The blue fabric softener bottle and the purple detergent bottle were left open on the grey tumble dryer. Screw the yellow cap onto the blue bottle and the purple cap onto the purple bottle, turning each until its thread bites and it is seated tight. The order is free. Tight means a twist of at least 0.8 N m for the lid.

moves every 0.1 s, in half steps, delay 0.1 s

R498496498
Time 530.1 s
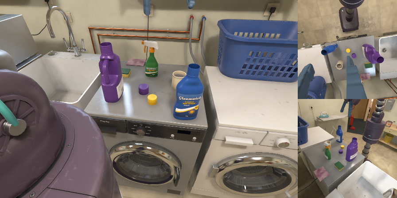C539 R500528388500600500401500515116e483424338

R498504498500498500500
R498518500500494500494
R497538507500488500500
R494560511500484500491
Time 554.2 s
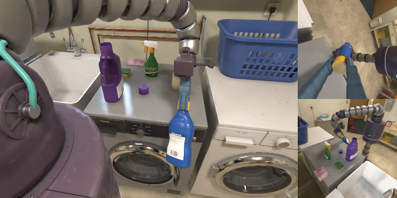C539 R534612366491580440466441427048e503520382

R495508517511520484500
R495508517509520484500
R497510519509518484500
R501512518512514486500
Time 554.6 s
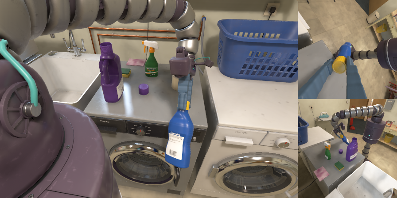C539 R532612366491579440453443433048e502521383

Re510446488
Re512442488
R506512519
Re510444488
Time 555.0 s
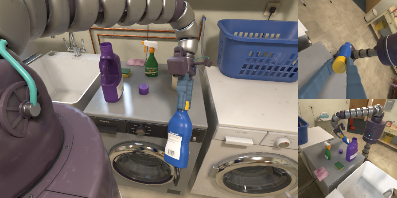C539 R532612366490579440448444436048e502522383

Re510444488
Re512442488
Re512442488
R507512515515500493500
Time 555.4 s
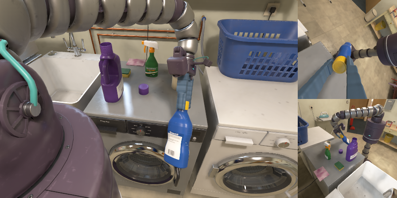C539 R532612366490579439448444436048e502522383

R506510511517498495500
R507502507518494499500
R505492503521490502500
R504486497519486505500
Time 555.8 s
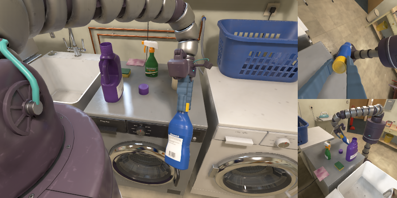C539 R532614365491581442450446432048e502519381

R501484494518484507500e537410461
R498482488514484512500e545422457
R501480484513482514500e536440455
R501482482510482512500e528454456
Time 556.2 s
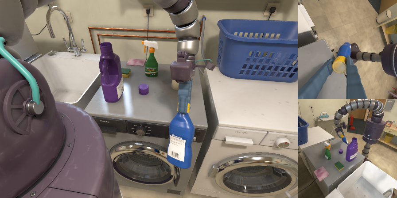C539 R533613363495587451463453420048e506503374

R498478480508484511500e521462460
R501466482506488509500e517462460
R500452488505490505500e515452461
R501436496507494503500e513442459
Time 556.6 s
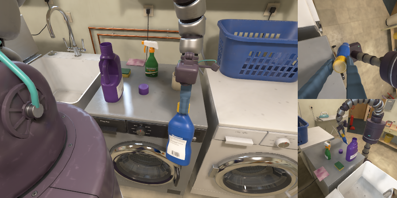C539 R533610360495592461477461411048e512493362

R500422498507498503500e513434451
R499412496509502502500e514428444
R498412490510502500500e514426432
R496406489513502502500
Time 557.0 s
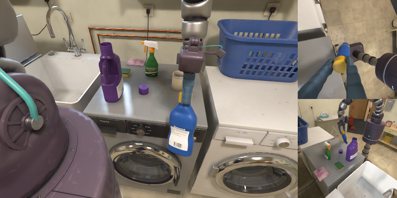C539 R534595359497595469480469407048e516478349

R495406483513504502500
R495412487512512500500
R495424493513522495500e510450423
R492444503511540494500e508464446
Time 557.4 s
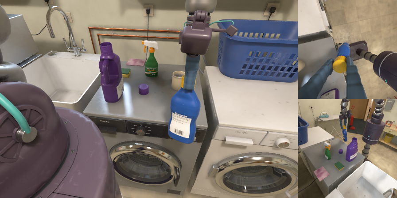C539 R533577357499598481476481405048e518461331

R489464516507558493500
R491482526504574491500
R492490534504584489500
R494494536504590487500
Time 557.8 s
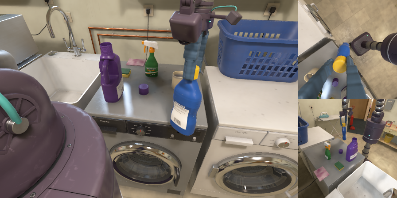C539 R532570360498599488438489422048e519456326

R495496538504592489500
R499496539504592489500
R503494540506590489500
R508494543506592489500
